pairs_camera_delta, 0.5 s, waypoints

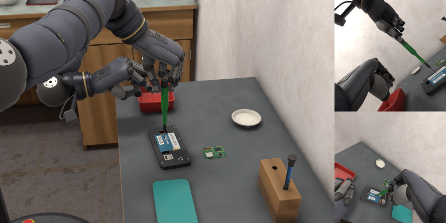R -6 -52 900, 0 83 56, 99 -5 9, 2, tips 15 36 124, 16 60 125, 7 45 62, -10 42 56, -22 42 51. L -38 -53 1025, 81 30 51, -55 70 45, 0, tips 21 -44 80, 18 -46 124, 6 -43 74, -10 -40 66, -22 -39 59. Base. Camera 1489, -1 -83 -56

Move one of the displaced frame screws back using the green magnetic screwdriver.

R: position x=+2 y=+6 z=+1 grip=-2 thumb thumb_x=+2 thumb_y=+20 thumb_z=-8 index index_x=+3 index_y=-19 index_z=-8 middle middle_x=+0 middle_y=+0 middle_z=+0 ring ring_x=+0 ring_y=+0 ring_z=+0 little little_x=+1 little_y=-1 little_z=+1 | L: position x=+0 y=+0 z=+0 thumb thumb_x=+0 thumb_y=+0 thumb_z=+0 index index_x=+0 index_y=-1 index_z=+1 middle middle_x=+0 middle_y=+0 middle_z=+0 ring ring_x=+0 ring_y=+0 ring_z=+0 | base forward=+0 left=+0 turn_left=+0.0
